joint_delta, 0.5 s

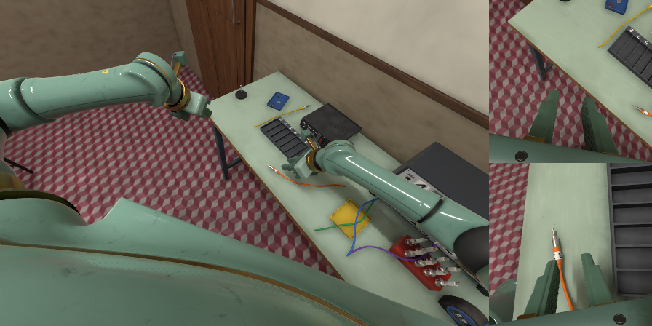R joints 52 26 -78 86 73 -52 4, 478 -13 863, 23 53 -82, 91 -40 -1, 27. L joints 55 68 -61 130 71 -86 81, 455 276 1044, 56 -6 -83, -10 -99 0, 27. Torso joints 410. Base. Camera 107 23 1432, 49 17 -86, 33 -94 0

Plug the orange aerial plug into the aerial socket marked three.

R468444488428466543466500 L500500500500500501500500 B500500500
